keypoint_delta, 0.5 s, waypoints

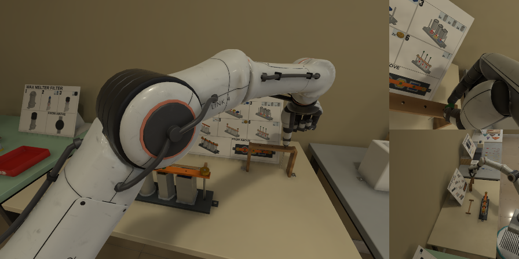R 336 336 581, 3 100 4, 54 -5 84, 0, tips 21 50 176, 23 79 177, 9 62 96, -14 57 85, -30 57 77. Base. Camera 495, -1 44 90, 100 2 0

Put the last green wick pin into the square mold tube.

R497405499499500500499500500t503516494i503484494m500501494r499502495l500501496 B500500500
